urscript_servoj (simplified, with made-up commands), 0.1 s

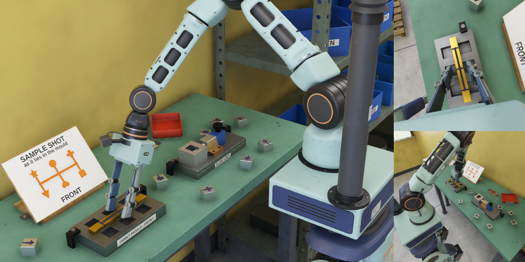R joints 12 50 43 110 -24 22 -50, 459 289 62, 1 41 -91, 100 -3 -1, 42. Torso joints 398. Base. Camera -507 1223 987, 53 -70 -47, -80 -60 -3
servoj([0.2019, 0.8763, 0.7534, 1.9216, -0.4104, 0.3864, -0.8732])
rq_move(177)
set_torso([0.398])
set_base([0.000, 0.000, 0.0000])

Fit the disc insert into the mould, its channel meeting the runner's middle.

servoj([0.2039, 0.8767, 0.7540, 1.9223, -0.4103, 0.3861, -0.8742])
set_base([0.000, 0.000, -0.0001])
